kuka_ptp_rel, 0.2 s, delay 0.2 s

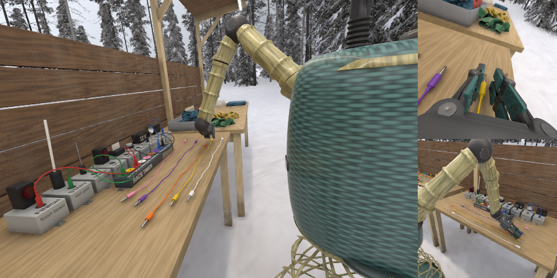R joints 143 25 -11 120 -111 -66 -24, 604 -644 52, 7 -88 -46, -100 -8 0, 21. Torso joints 494. Base. Camera 251 591 368, 28 -92 -26, -96 -26 -9

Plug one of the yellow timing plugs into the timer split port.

PTP_REL {A1 -0.78, A2 0.04, A3 0.07, A4 -0.10, A5 -0.34, A6 0.07, A7 0.74}
